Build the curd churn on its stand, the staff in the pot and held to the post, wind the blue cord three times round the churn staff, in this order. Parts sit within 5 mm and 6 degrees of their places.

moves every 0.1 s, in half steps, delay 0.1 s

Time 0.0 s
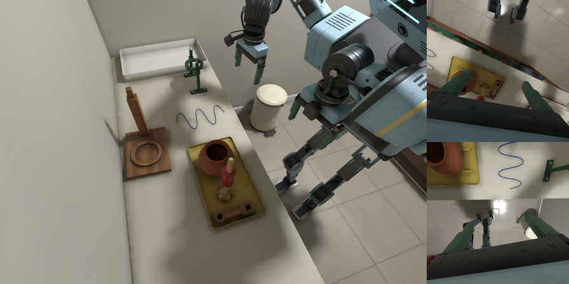C555 R535626418500600500448499586110e563561489 L570620344501600500551500414110e619578287

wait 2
R495498503500502500500
R491498509498504502500
R486498516496506501500
R481496524494508501500
R476496529494510503500e512518530
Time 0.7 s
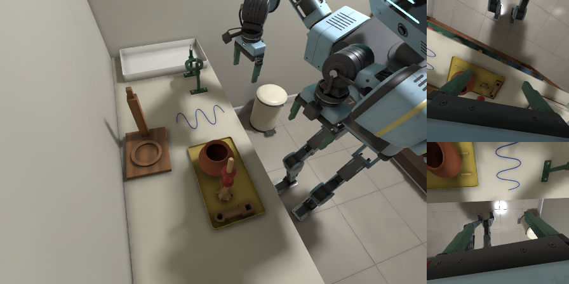C555 R533626420499600498451501587110e564563491 L570620344501600500551500414110e619578287

R473498533492512503500e516520532
R471500536490514503500e515528536
R468502542490516503500e515536540
R467506546488516502500e514544542
R468512544488516502500e512552542
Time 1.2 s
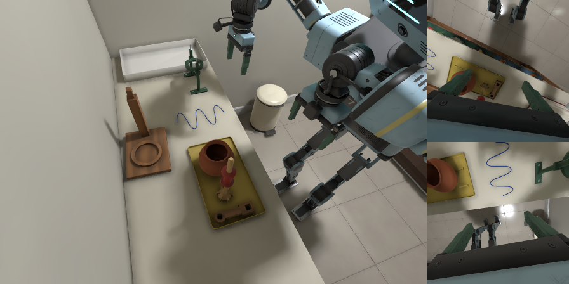C555 R524626432495599488464510593110e568573503 L570619344501600500551500414110e619578287

R468520544486516500500e511560540
R468526540484514498500e507566535
R469534534484512498500
R470540524484512498500
R472548514484510496500e494578515
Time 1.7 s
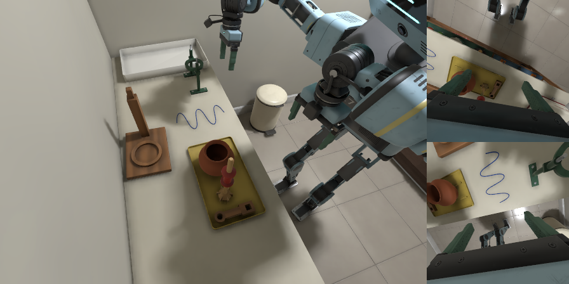C555 R516632441494597475475523594110e570588511 L570619344501600500551500414110e619578287

R474554500485506494500e485582504
R476556485487502494500e481584493
R478558469487498494500e468588482
R482556453489494494500e467582473
R483554433490490497500e457582458
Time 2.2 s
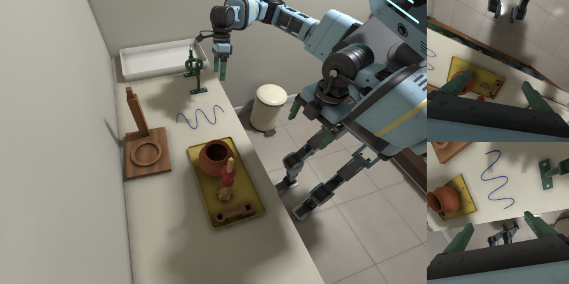C555 R509646438499592462480537591110e566610511 L569619344501600500551500414110e619578287

R485550419492488497500e453570447
R488542410494484497500e450552439
R493532402496480501500e449544430
R496524397499480504500e450534424
R500516395503480506500e450522421
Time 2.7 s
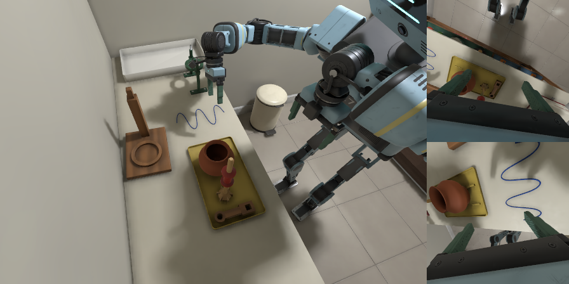C555 R506658414506590457467542584110e552628496 L569619344501600500551500414110e619578287

R504508394505478509500e451510417
R506500398507478509500e455498417
R508494400509480511500e459490416
R509488406510480516500e465482418
R512486415510482517500e470476423
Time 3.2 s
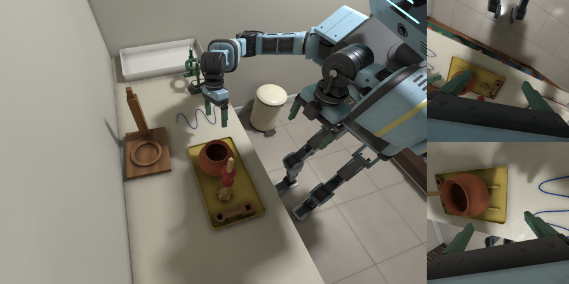C555 R507658386506593465448533578110e539630473 L570619344501600500551500414110e619578287

R510482425512484518500e476472428
R510480431512484518500e480468429
R508480439510486517500e484466437
R507480447510488517500e489466446
R506480456510490517500e492468453
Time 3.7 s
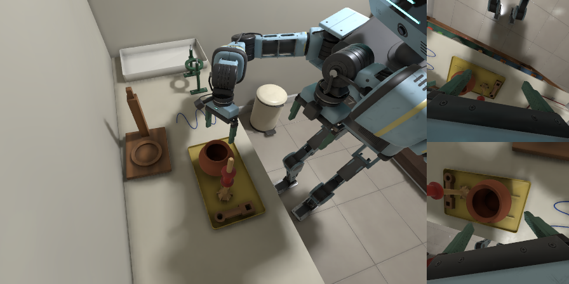C555 R510653367495597475432515572110e533622454 L570619344501600500551500414110e619578287

R505480462508490515500e496472459
R504484470506492513500e497474465
R503488476505494509500e498478471
R500492484503496506500
R499494492501498504500
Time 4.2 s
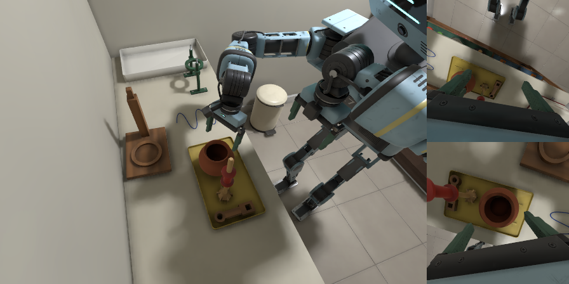C555 R511649358485597481426501567110e532614442 L570620344501600500551500414110e619578287

R501498496502500502500
hold
hold
hold
R498502500
R498506498
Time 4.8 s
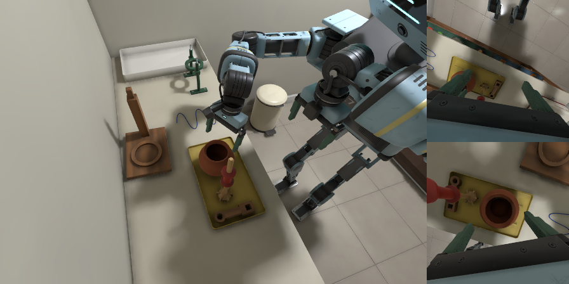C555 R511649357484597482426500567110e532613442 L570619344501600500551500414110e619578287

R495514495
R493522495
R491528495
R491532493
R493534493
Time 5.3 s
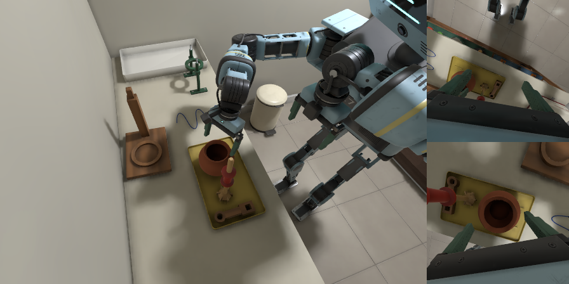C555 R509654356484597482426500567110e532615441 L570620344501600500551500414110e619578287

R495536493
R495536493
R495532495
R497524495
R498516498
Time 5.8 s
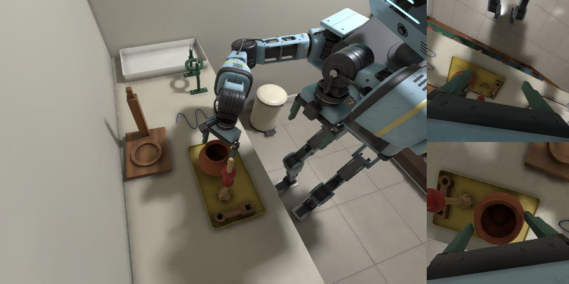C555 R507663354484597482426500567110e532620439 L570620344501600500551500414110e619578287

R498508500
hold
hold
hold
R500500500500500502460 L503504494500508500460
R500500500500500502460 L504506486498520500460
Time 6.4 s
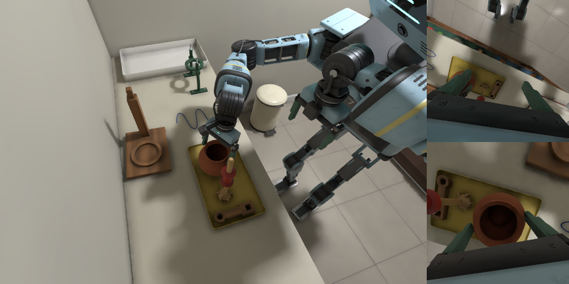C555 R507664354484597482426500567110e533621439 L570620344501600500551500414110e619578287

R500500500500500500460 L507512475496538499460
R500500500500500498490 L511516465494552499460
R500500500500500500490 L512520459492562499460
R500500500500500500490 L510520455492566499473
R500498500 L508520453490566497500e524502475
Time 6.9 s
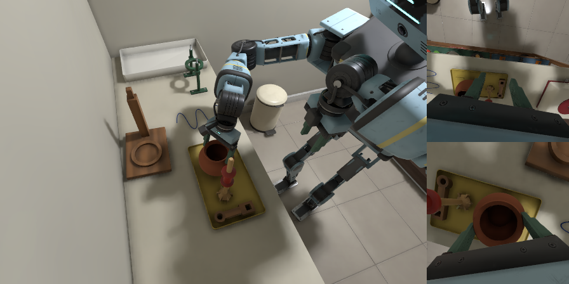C555 R507664354483597482426500567096e533621439 L572623336500600496515496401045e621583282

R500496500 L509520451490566497500e530490476
R500484500 L508516453490566497500e525498477
R497466504 L507518450489566494500e521510477
R485446522 L505518450487566494500
R471434547e495464538 L503516450486566496500
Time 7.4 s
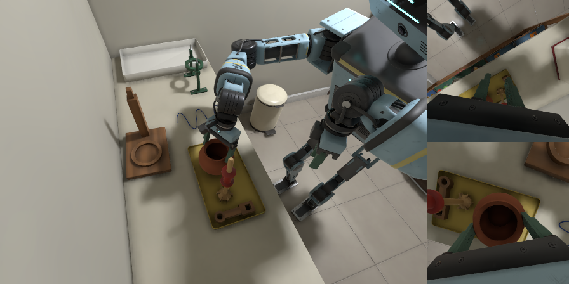C555 R507661354484597482426500567096e532620439 L574628323498599488454489412032e628584275

R460428567e495462548 L499514451484566496500
R456428573e499470550 L499514451480564495500
R468450554e501478536 L496514453480564495500
R482472530e501486520 L494514453478564497500
R495488509e501496508 L492512455476562499500
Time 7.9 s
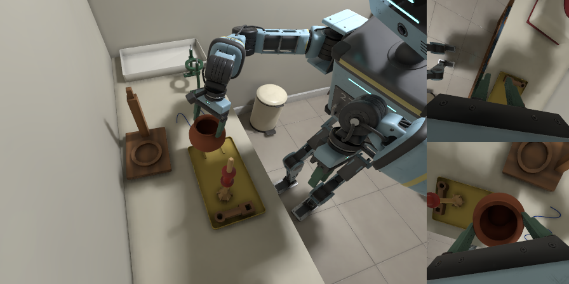C555 R498645370483597482426500567096e532612450 L574633310491597476412481457032e633587270

R498494502e500498502 L490512458476562499500
Re500498500 L485508462474562500500
L483508463471562504500
R502496500 L482506469469560508500
L481508475466558510500
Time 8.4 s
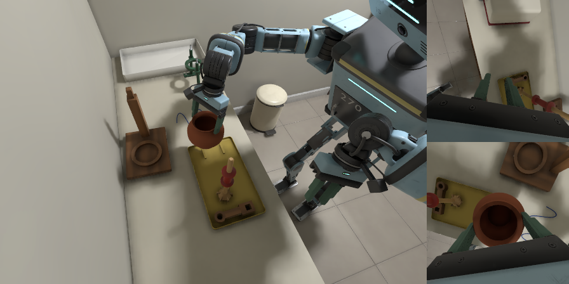C555 R497644371483597482426500567096e532611451 L570635299472589464404478518032e640589265

L476504483464556511500
L473504488464554515500
L470502496463552521500
L469498506462548525500
L466496515462546529500
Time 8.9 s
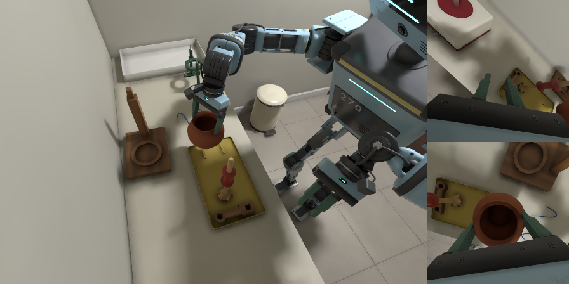C555 R497644371483597482426500567096e532611451 L563637294442570459430482569032e647593260

L464496523461544533500
L463494533463540537500
L467494538464536540500
L475494535473528533500
L484494528483518524500
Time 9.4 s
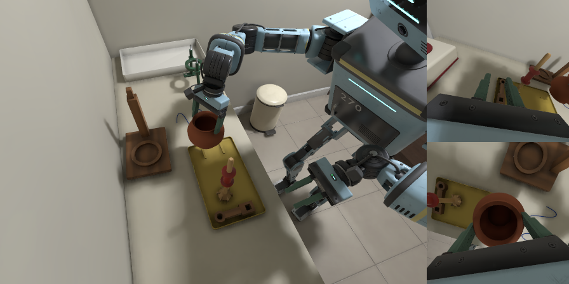C555 R497644371483597482426500567096e532611451 L554636301411534470466496594032e649601259

L492494515492508515500
L497498506497504506500
hold
L500498498
B501500500
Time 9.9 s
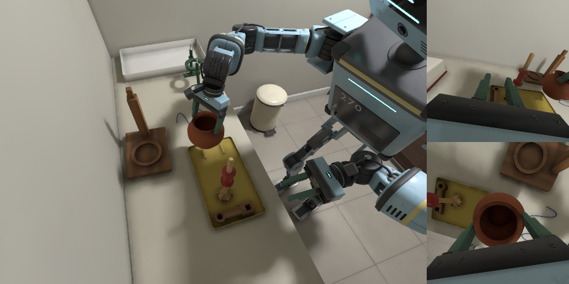C555 R497644371483597482426500567096e532611451 L551635305405521476475500597032e648604259

B510499500
B524498499
B537497498
B541497498
B535497498
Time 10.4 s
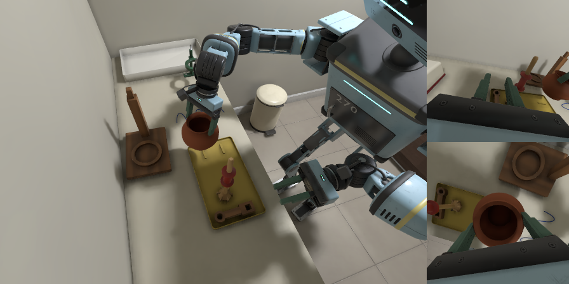C555 R489643368483597482426500567096e524611448 L544635302405520476475500597032e640604255

B519498499
hold
B499500500
hold
B502500500
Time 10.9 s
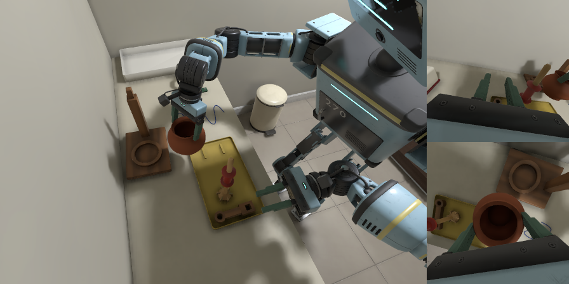C555 R480644364483597482426500568096e515611444 L534635298405521476476500597032e630604251

B505500500
B506500500
B506500500
B506499500
B507499499
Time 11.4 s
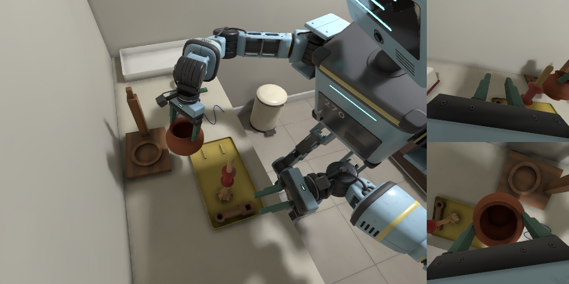C555 R478644363483597482426500568096e514611443 L532635296405521476476500597032e628604250

B508499499
B509500500
B509500500
B509499500
B510499499
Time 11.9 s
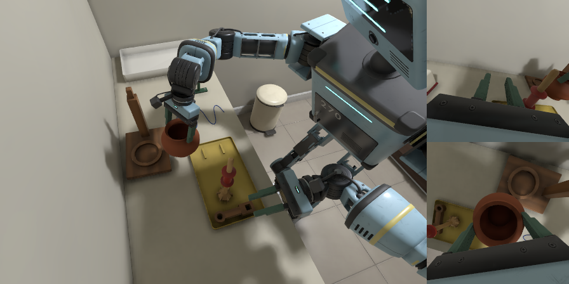C555 R474644361483597482426500568096e509611441 L528635294405521476476500597032e623604247

B510499499
B510499499
B511499500
B511499500
B511499500
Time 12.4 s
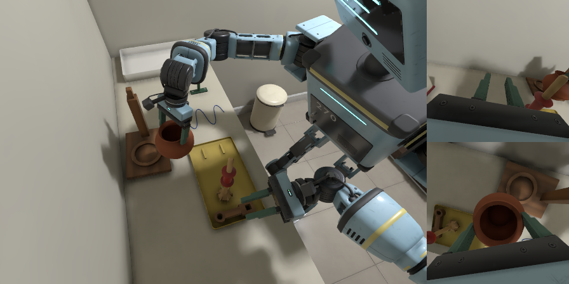C555 R469644360483597482427500568096e505611439 L523635293405521477476500597032e619604245

B511499499
B510499499
B510499500
B510500500
L500500500 B510500499
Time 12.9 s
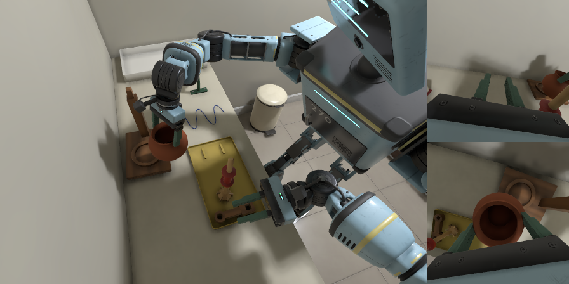C555 R464644357483597482427500568096e500611437 L517635290405521477476500597032e613604243

B509499499
B508499500
B508499500
B507499500
B507500500
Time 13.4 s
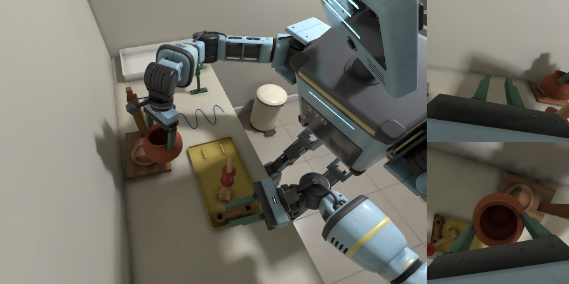C555 R459644356483597482427500568096e495611435 L513635289405521477476500597032e609604241

B506500500
B505500499
B504499499
B503500500
B502500500
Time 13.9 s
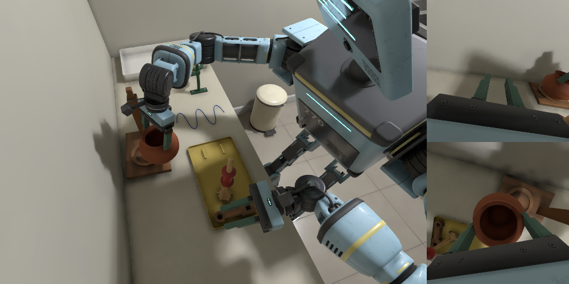C555 R456644354483597482427500568096e493611434 L510635287405521477477500597032e606604240

B502500500
hold
hold
hold
hold
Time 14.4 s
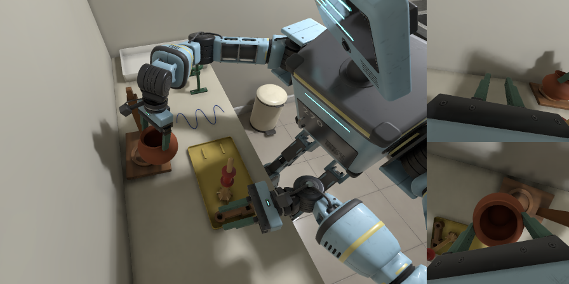C555 R456644354483597482427500568096e492611433 L509635287405521477477500597032e605604239

hold
hold
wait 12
R498498502500502500500
R481506510500516500500
R461516519500534500500
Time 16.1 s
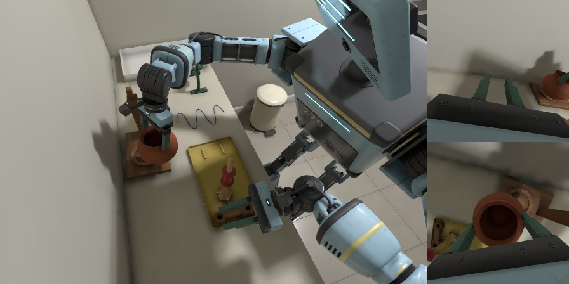C555 R455644354483597482428500570096e492611433 L509635287405521477476500597032e605604239

R448524528500544500500
R442524529500548500500
R444522527500546500500
R455518523498538500500
R476510515498522500500
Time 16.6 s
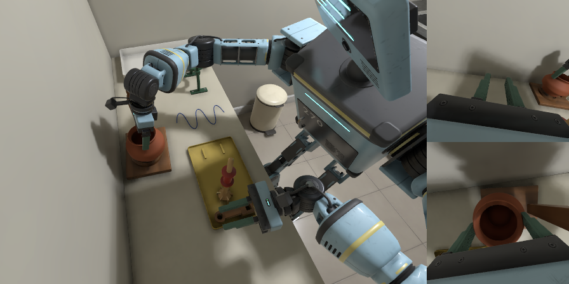C555 R441651361478597490462501592096e492613432 L509635287405521477476500597032e605604239

R493500505500508500500
hold
hold
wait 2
R500500502
R500504504502500502500
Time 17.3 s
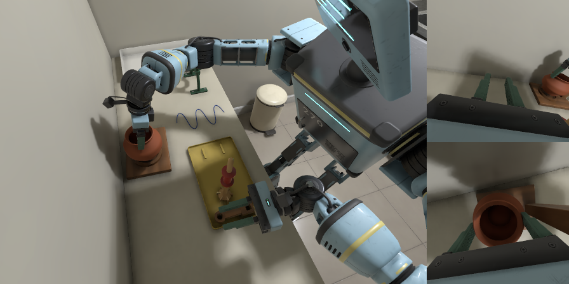C555 R439652362477597491468501595096e492614431 L509635287405521477476500597032e605604239

R497510506502500504500
R497514506502500504500
R497516506502500504500
R498514504
R500514502
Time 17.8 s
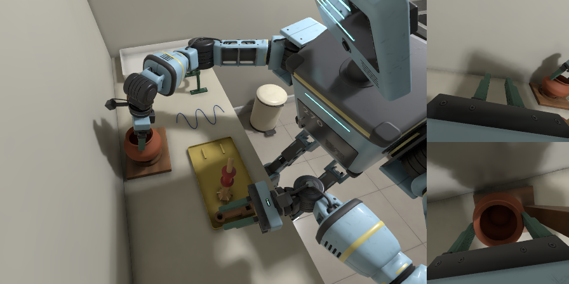C555 R438656364474596493468499595096e492616433 L509635287405521477477500597032e605604239

R502514500
R502510500
R500504500e500496502
Re500494502
hold
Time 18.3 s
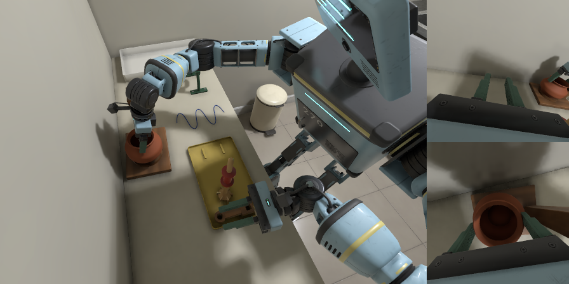C555 R438660364474596493468499595096e492617433 L509635287405521477476500597032e605604239

hold
R500500500500500500514
hold
R502498500
hold
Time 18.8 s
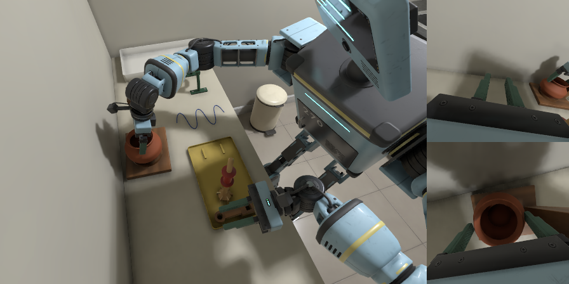C555 R438659364474596493468499595110e492617433 L509635287405521477477500597032e605604239

hold
hold
R502490500
R506476501
R516458498500496500500
R533446490498490502500
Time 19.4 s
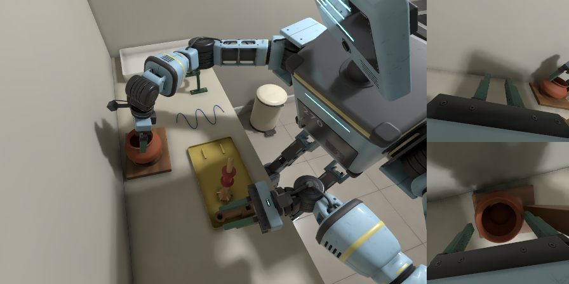C555 R439656364474596493468499595110e492616433 L509635287405521477476500597032e605605239

R563444476496476502500
R591452465496462502500e502484520
R608458461496456502500e502486518
R612462461496456502500e502488514
R615464464496454502500
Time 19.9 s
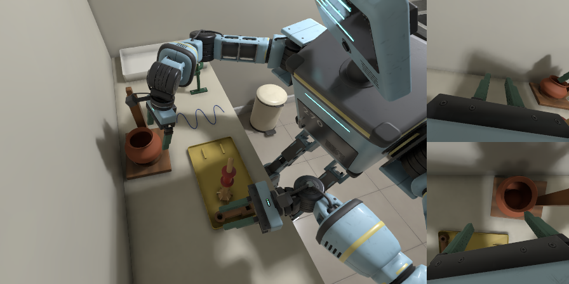C555 R460643356476595482442501582110e492612438 L509635287405521477477500597032e605605239

R617466464496454501500
R615468462496454502500
R614466458494456501500
R613464449494458501500
R608462443494460503500e496478449
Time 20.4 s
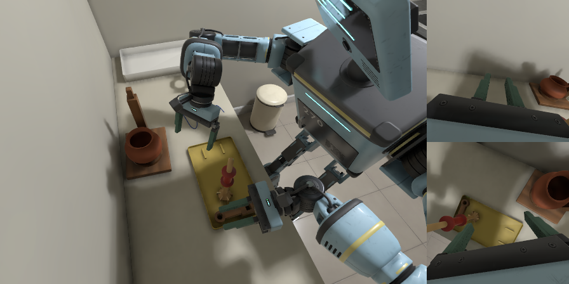C555 R491633346483594469414501551110e492610436 L509635287405521477476500597032e605604239

R601460434492462503500
R591462431492464503500
R574468435492472503500
R553474446492480503500
R528484471
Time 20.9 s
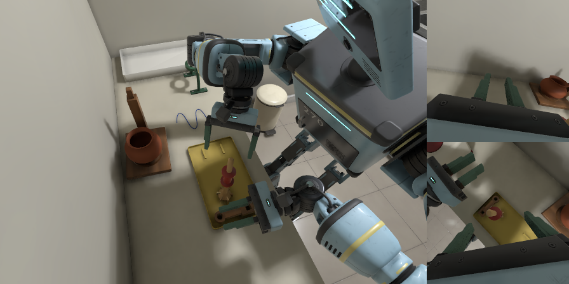C555 R515624329491591459402500522110e492604419 L509635287405521477476500597032e605604239

hold
hold
hold
hold
R496508500500500500460
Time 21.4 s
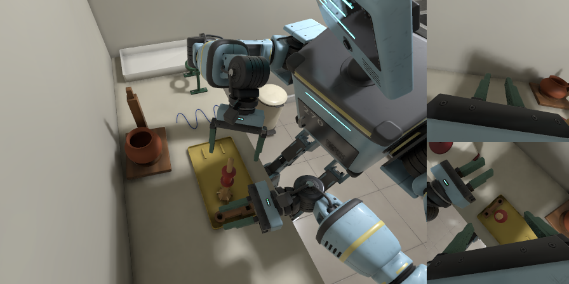C555 R517622327491590457402500520110e492604415 L509635287405521477477500597032e605604239

R492516497500500500460
R493524493500500500460
R493532489500500500460
R496536485500500500468
R496534485
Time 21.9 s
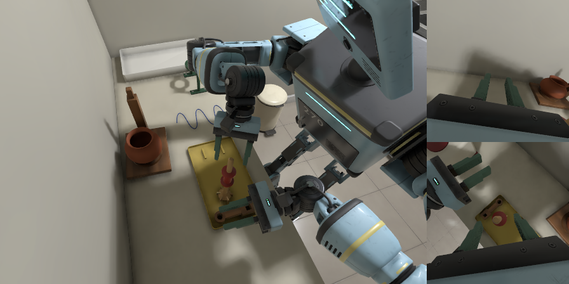C555 R515629325491590457402500520060e492607415 L509635287405521477476500597032e605604239

R497526488
R499518492
R500508496
hold
hold
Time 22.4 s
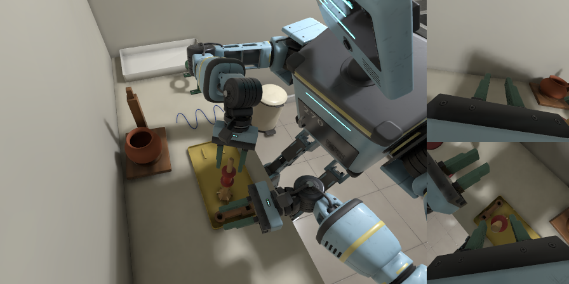C555 R515634322491590457402500520050e492610413 L509635287405521477476500597032e605604239

hold
R500500500500500500460
R500500500500500500460
R500500500500500500460
R500500500500500500468
hold
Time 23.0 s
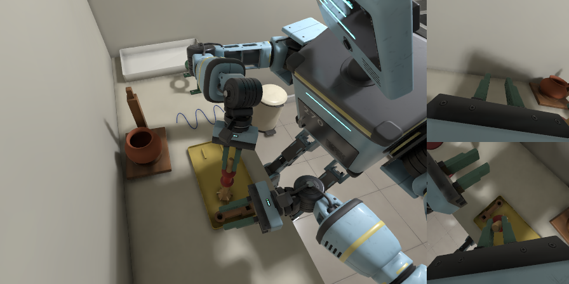C555 R515634322491590457402500520016e492610413 L509635287405521477476500597032e605604239

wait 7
R500494500
R500486500e498488502
R496474502e500476498
R491460505500502500500
R468448512498510500500
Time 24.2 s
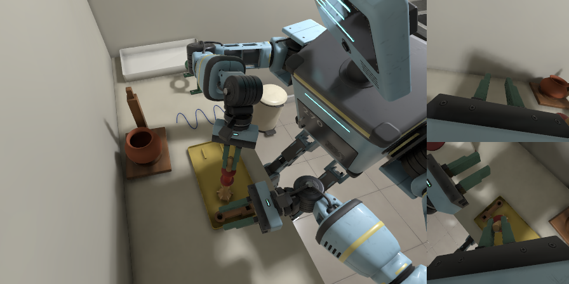C555 R515631323491590458402500520015e492608413 L509636287405521477477500597032e605605239

R436452526500520500500
R413452540500528500500
R406450545498530500500
R406448545498530500500
R404444545500530500500
